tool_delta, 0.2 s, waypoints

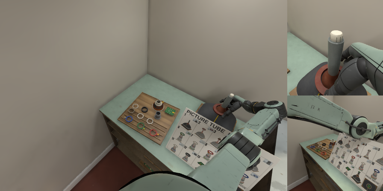R 518 664 516, -48 86 15, 31 1 95, 79, tips 20 -10 148, 20 122 149, 8 53 89, -13 48 80. Base. Camera 819, 0 72 69, 100 0 0

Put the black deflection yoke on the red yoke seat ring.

R512500479500500500501t500499501i499500500m500500500r500500500 B500500500
